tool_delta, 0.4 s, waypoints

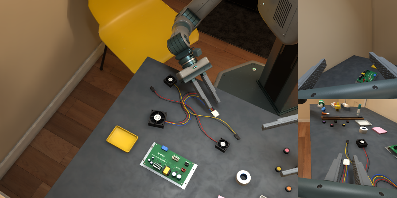R 193 1197 671, 49 47 -74, -83 0 -55, 30. L 312 942 377, -98 7 -21, -21 -4 98, 128. Camera 1248, -4 86 50, 100 4 0

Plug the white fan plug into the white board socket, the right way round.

R476500527499500501500 L500500500500500500500
